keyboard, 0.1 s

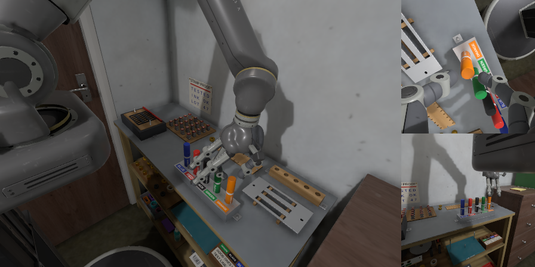R 104 417 418, -7 100 -1, -98 -7 -17, 31, tips 0 -28 176, 30 120 161, 0 26 178, -30 119 161. Base. Camera 584, 1 55 83, 100 -2 0

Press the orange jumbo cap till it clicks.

> r1
